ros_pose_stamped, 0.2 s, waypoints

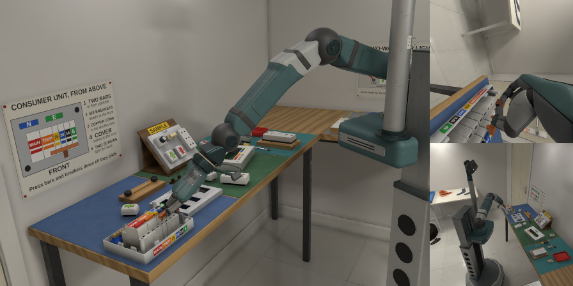R 96 762 107, 50 36 -79, -63 78 -4, 3, tips 18 33 107, 19 58 109, 6 45 63. Base. Camera -815 1011 586, 88 -37 -31, -41 -91 -6
pose: {position: {x: 0.0959, y: 0.7618, z: 0.1074}, orientation: {x: -0.321, y: 0.889, z: 0.091, w: 0.314}}
gripper: {position: 0.0029}
thumb: {thumb_x: 0.0175, thumb_y: 0.0333, thumb_z: 0.1070}
index: {index_x: 0.0185, index_y: 0.0575, index_z: 0.1088}
middle: {middle_x: 0.0062, middle_y: 0.0448, middle_z: 0.0626}
base: {forward: 0.0000, left: 0.0000, turn_left: 0.000}

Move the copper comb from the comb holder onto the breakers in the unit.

pose: {position: {x: 0.0989, y: 0.7620, z: 0.1073}, orientation: {x: -0.320, y: 0.890, z: 0.091, w: 0.312}}
gripper: {position: 0.0000}
thumb: {thumb_x: 0.0188, thumb_y: 0.0458, thumb_z: 0.1000}
index: {index_x: 0.0212, index_y: 0.0435, index_z: 0.1002}
middle: {middle_x: 0.0063, middle_y: 0.0446, middle_z: 0.0627}
